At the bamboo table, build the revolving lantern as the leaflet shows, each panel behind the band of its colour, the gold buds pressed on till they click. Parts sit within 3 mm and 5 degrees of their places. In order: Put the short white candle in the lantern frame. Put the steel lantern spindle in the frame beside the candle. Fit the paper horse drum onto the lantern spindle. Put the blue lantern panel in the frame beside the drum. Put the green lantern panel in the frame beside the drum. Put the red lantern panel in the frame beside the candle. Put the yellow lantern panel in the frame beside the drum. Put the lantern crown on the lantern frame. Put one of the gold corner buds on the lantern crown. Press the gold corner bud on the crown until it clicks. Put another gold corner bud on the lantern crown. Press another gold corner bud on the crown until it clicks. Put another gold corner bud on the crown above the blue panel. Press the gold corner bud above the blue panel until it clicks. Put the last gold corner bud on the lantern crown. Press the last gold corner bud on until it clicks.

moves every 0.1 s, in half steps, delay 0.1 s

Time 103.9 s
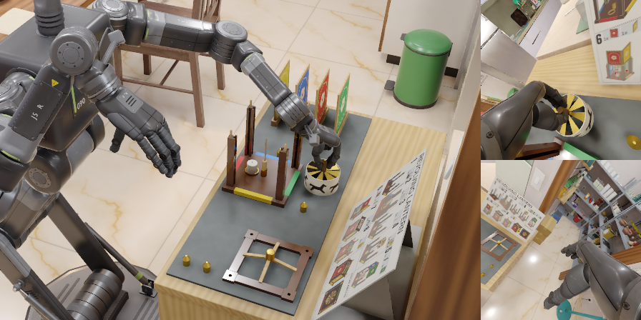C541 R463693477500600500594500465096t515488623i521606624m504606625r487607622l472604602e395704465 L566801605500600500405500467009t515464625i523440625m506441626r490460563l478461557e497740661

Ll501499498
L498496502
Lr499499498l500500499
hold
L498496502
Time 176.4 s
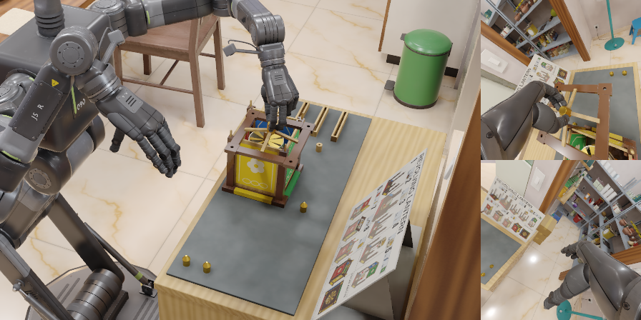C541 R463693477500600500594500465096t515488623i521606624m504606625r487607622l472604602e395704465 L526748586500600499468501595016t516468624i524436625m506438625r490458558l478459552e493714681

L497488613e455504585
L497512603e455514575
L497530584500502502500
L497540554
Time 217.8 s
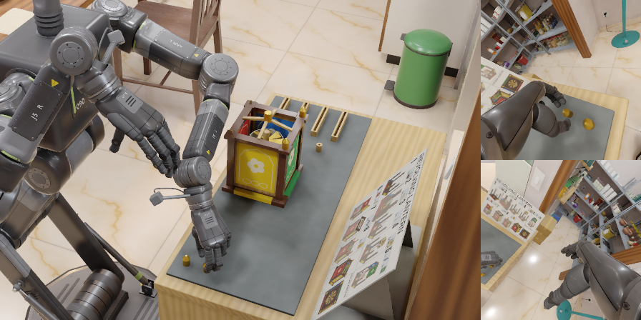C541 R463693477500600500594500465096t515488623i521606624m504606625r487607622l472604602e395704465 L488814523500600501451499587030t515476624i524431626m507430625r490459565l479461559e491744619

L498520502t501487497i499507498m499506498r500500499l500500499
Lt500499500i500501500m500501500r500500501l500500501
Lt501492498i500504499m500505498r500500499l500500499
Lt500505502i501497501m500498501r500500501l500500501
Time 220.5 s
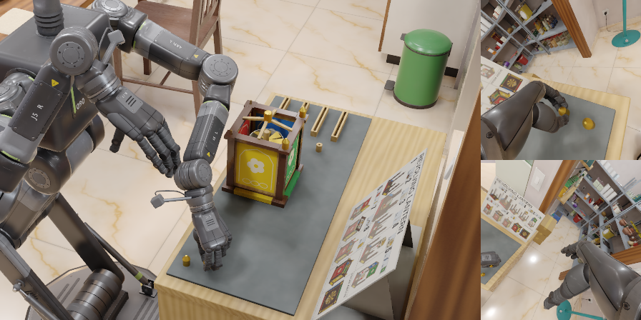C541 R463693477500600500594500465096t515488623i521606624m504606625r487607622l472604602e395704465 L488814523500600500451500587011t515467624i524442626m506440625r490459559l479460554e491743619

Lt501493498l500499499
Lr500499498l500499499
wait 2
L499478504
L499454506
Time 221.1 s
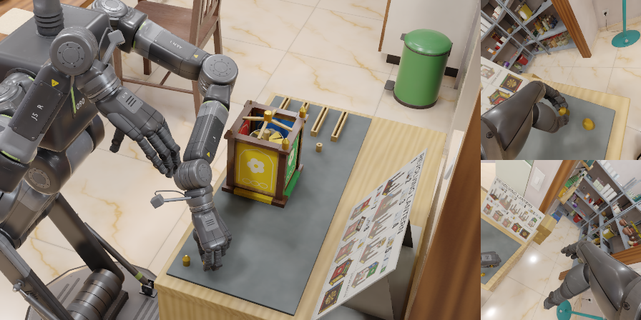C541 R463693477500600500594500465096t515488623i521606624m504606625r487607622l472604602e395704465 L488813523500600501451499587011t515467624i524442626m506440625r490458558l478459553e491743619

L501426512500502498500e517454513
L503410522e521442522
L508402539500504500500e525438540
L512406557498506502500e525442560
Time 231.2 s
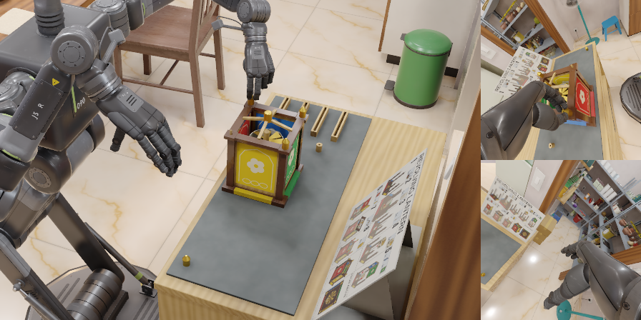C541 R463693477500600500594500465096t515488623i521606624m504606625r487607622l472604602e395704465 L514764633500600500485500599006t515463624i523443625m506441627r490458558l478459552e464719717

Lt500502500
L498494500t500507501i500494501m500492501r500500502l500500502
Lt500512500i500489500m500489499r500500503l500500503
Lt500512500i500489500m500490499r500500504l500502505
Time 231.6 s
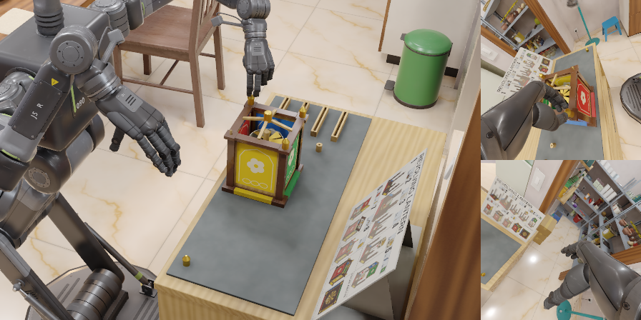C541 R462693477500600500594500465096t515488623i521606624m504606625r487607622l472604602e395704465 L514762633500600500485500599011t515465624i523440625m506438626r490458559l478459553e464718717

Li500493500r499500503l500501503
Lm500498500
L498496498t500502500i500499500r500500502l500500502
L496480493t500506500i500495500m500495499r500500502
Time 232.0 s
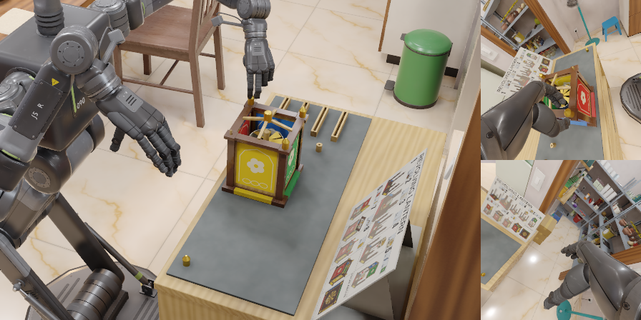C541 R463693477500600500594500465096t515488623i521606624m504606625r487607622l472604602e395704465 L514762633500600500485500599030t515475624i523431625m506430626r490458562l478460557e464718717

L492466481
L481468451500502500500m500496500r500501501
L471480420500504500500r500501501l501501501
L465500401500506500500e552484456
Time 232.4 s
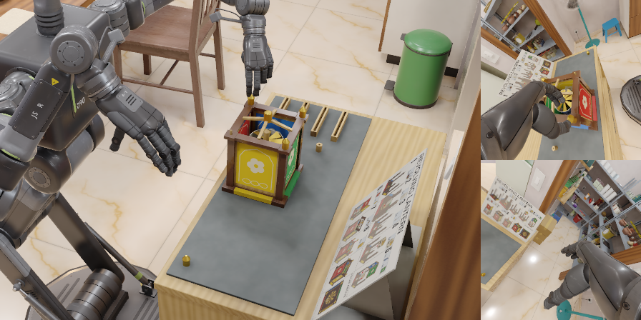C541 R462692477500600500594500465096t515488623i521606624m504606625r487607622l472604602e395704465 L512756626500600500485500599040t515481624i523426625m506426625r490458564l478460559e469717713

L461514394500506500500r500501501
L459522394500504500500
L459526394500504500500r500501501
L460528396498504500500
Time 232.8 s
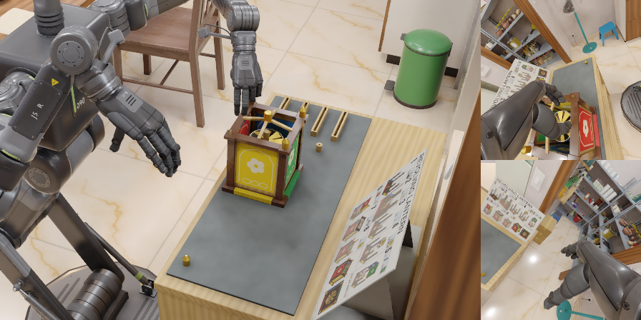C541 R463693477500600500594500465096t515488623i521606624m504606625r487607622l472604602e395704465 L504760604500600501489499599040t515481624i523426625m506425625r490460566l479461560e482715700

L460528398498506500500
L460528396e555498411
L461526396500504498500e551496401
L461526396500506498500e544500401
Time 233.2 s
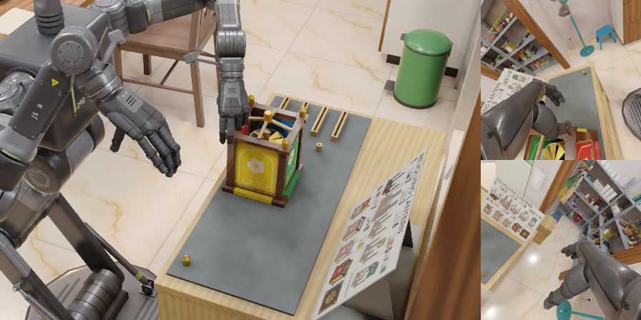C541 R463693477500600500594500465096t515488623i521606624m504606625r487607622l472604602e395704465 L495766582499600501492499600040t515481624i523426625m506426625r490460566l479461560e493715681

L460528396e539508394
L460526398498504500500e529510394
L460526398498504498500e520510392
L462528400498504498500e513514389
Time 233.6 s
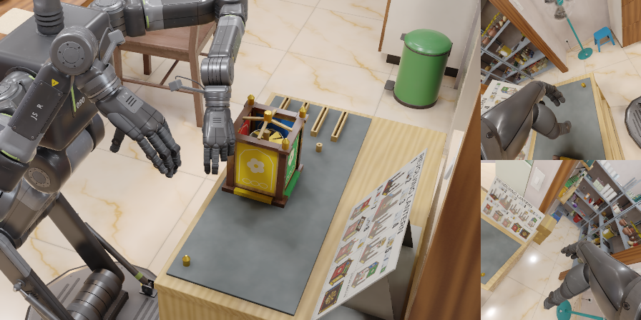C541 R463693477500600500594500465096t515488623i521606624m504606625r487607622l472604602e395704465 L487772560499600501496499600040t515481624i523426625m506426625r490460566l479461560e500717658

Re498500500 L462528400498506498500
L464542406
L467550413498504498500
L473576430
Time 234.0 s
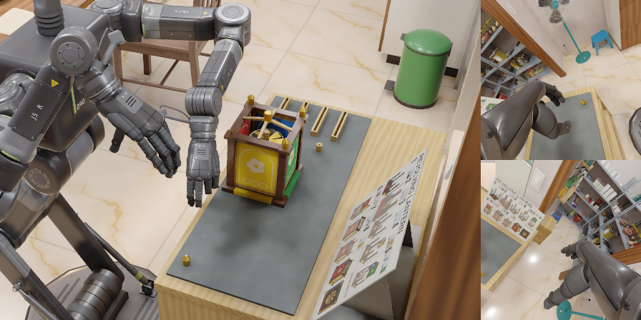C541 R462692477500600500594500465096t515488623i521606624m504606625r487607622l472604602e395704465 L479780539500600501500499600040t515481624i523426625m506426625r490460566l479461560e499722636

L480588445498502500500
L487598468
L495596485
L500574498
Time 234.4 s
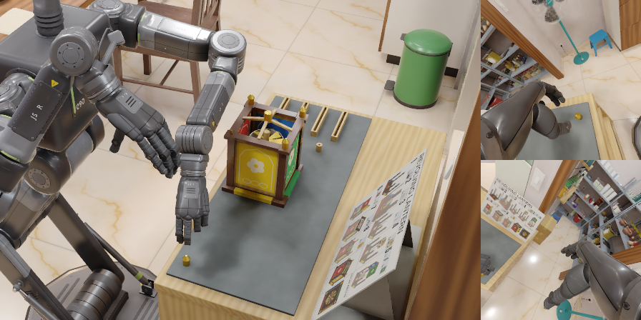C541 R463693476500600500594500465096t515488623i521606624m504606625r487607622l472604602e395704465 L475799528499600500501500600040t515481624i523426625m506426625r490460566l479461560e496735626

L501550504
L501524504
L501508504
hold
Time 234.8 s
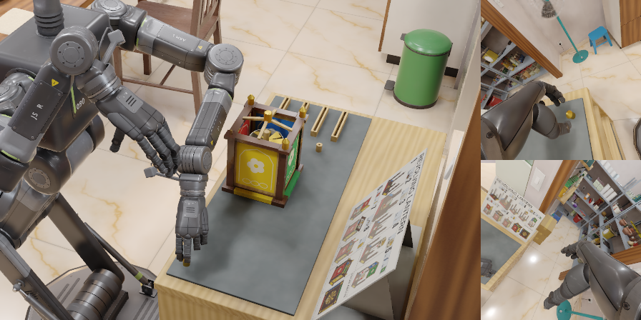C541 R463693477500600500594500465096t515488623i521606624m504606625r487607622l472604602e395704465 L475808527500600500501500600040t515481624i523426625m506426625r490460566l479461560e495739626

hold
L498498502
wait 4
L499496504
hold
hold
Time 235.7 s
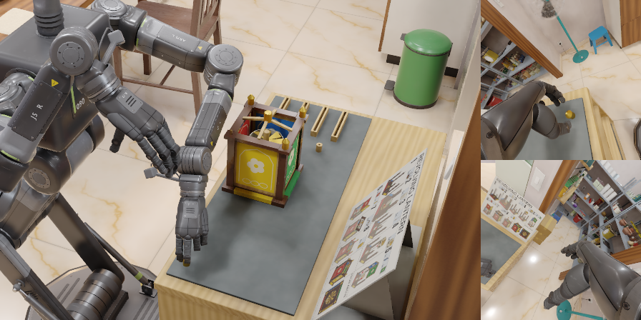C541 R463693477500600500594500465096t515488623i521606624m504606625r487607622l472604602e395704465 L475808528500600500501500600040t515481624i523426625m506426625r490460566l479461560e495739626

L499498504
hold
L498502502t500498500i500502500m500503500
L500516500500502500500t500496500i500504500m500505500e496502491
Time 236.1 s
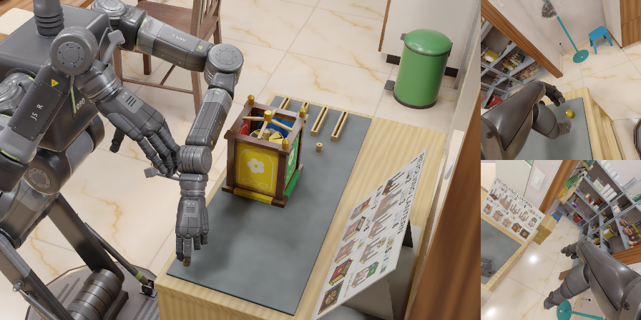C541 R463693477500600500594500465096t515488623i521606624m504606625r487607622l472604602e395704465 L475809528500600500501500600040t515481624i523426625m506426625r490460566l479461560e495740626

L504532499i500504500m500505500
L504538499500500498500t500496500i500504500m500505500
L500536502t500497500i500504500m500503500
L498518502t500497500
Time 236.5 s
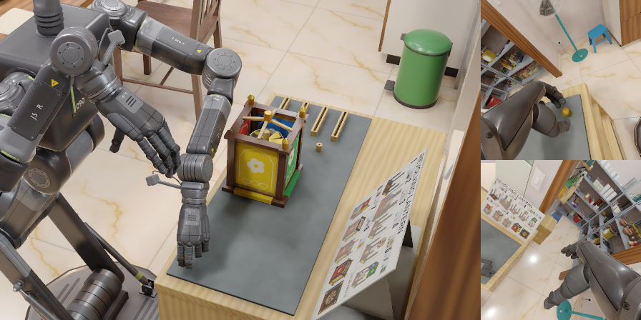C541 R463693477500600500594500465096t515488623i521606624m504606625r487607622l472604602e394704465 L476816527500600500502500600029t515476624i523431625m506432625r490460566l479461560e493743625

L498506502500500500500t501494499i500503499m500504499r500500499l500500499
Lt500500501i501500500m500499500r500499500l501500500
Lt500496499i500502499m500502499
Lt500501501i500500501m500501501r500500501l500500501
Lt500496500i500503500m500504500
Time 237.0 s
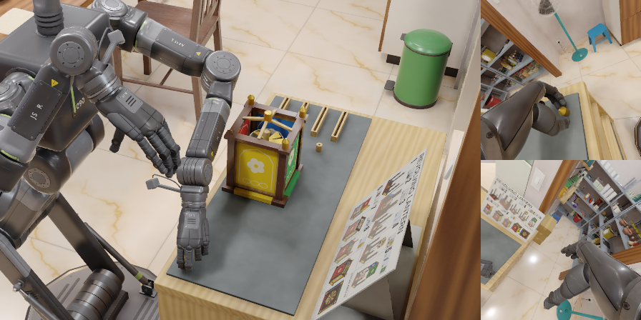C541 R463693477500600500594500465096t515488623i521606624m504606625r487607622l472604602e394704465 L476817527500600500502500600024t515472624i524434625m506434625r490459566l479461560e493744624

Li500503501m500504501
Lt500495500i500505500m500505500
Lt500496500i500504500m500505500
Lt500496500i500505500m500506500
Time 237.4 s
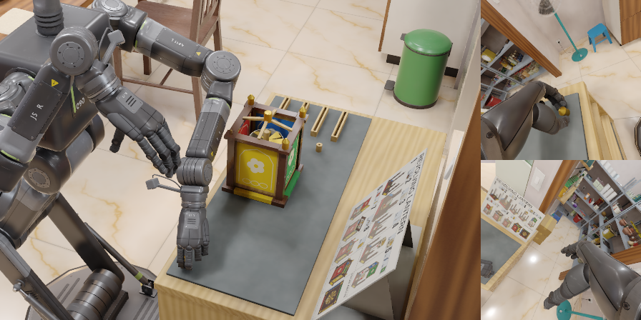C541 R463693477500600500594500465096t515488623i521606624m504606625r487607622l472604602e394704465 L476817527500600500502500600015t515469624i524438625m506439626r490460566l478461560e493744624

Lt500498500i500505500m500506500
Lt500501500i500503500m500500499
Lt500495498i499501499m500502498r500500499l500500499
Lt501490497i499501499m500502498r500500497l501500497
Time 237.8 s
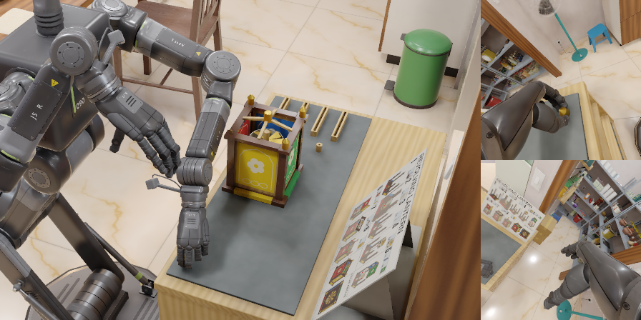C541 R463693477500600500594500465096t515488623i521606624m504606625r487607622l472604602e394704465 L475817527500600500502500600013t515470625i524441626m506442626r490460566l478461560e493744624

L499496504t501491498
L498486502t500495499r500500497
L500478502i500503499r500500497l500500497
L500482502
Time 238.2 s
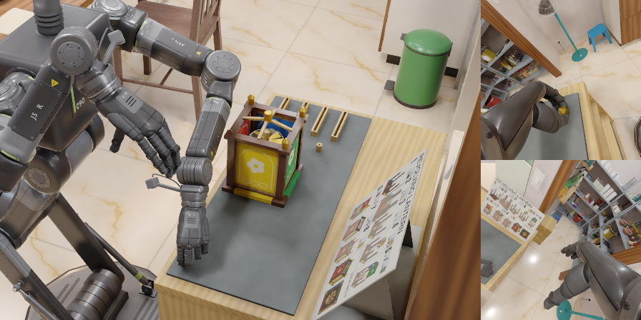C541 R463693477500600500594500465096t515488623i521606624m504606625r487607622l472604602e394704465 L475816527500600500502500600011t515467624i524440626m506442625r490460563l479461557e493743625

L498490502t500495499r500499498l500499498
Lr500499498
Ll500499499
Lr500499498l500499499
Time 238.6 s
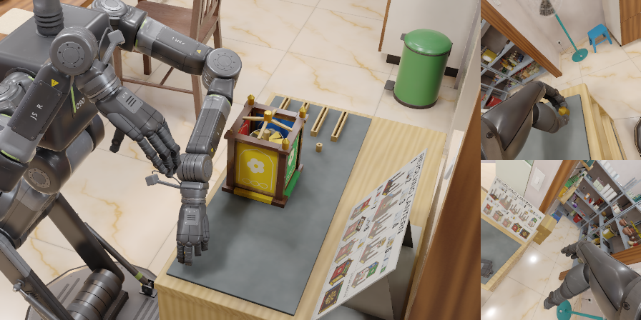C541 R463693477500600500594500465096t515488623i521606624m504606625r487607622l472604602e394704465 L475814527500600500502500600011t515467624i524440625m507442625r490459560l479460555e493742625

Lt500494498
hold
Li499503499
L500494502l500500499
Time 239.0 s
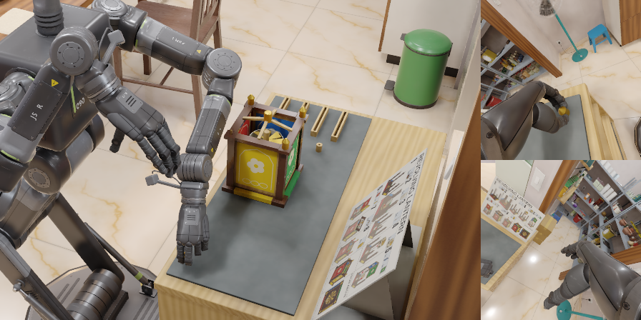C541 R463693477500600500594500465096t515488623i521606624m504606625r487607622l472604602e394704465 L475814527500600500502500600011t515467624i524440625m507442625r490458559l478459554e493742625

L501478504
L502458510t501494499r500499499
L505438523500502500500
L512422538e522444536
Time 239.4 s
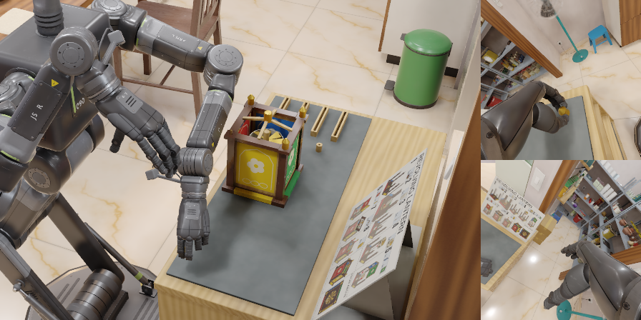C541 R463693476500600500594500465096t515488623i521606624m504606625r487607622l472604602e394704465 L476807529500600500502500600011t515467624i524440625m507442625r490458558l478459553e495738628

L518418557500504502500t500493498m500503499
L524422573500506502500
L528430582498506502500
L531438588501506504500
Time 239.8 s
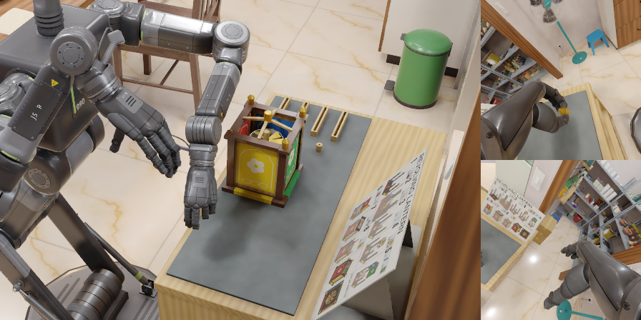C541 R463693477500600500594500465096t515488623i521606624m504606625r487607622l472604602e395704465 L481791543500600499505501600011t515467624i524440625m507442625r490458558l478459553e500727643

L532442591501506504500
L530442592500506502500e495462591
L532442591500508502500
L532444593501508504500
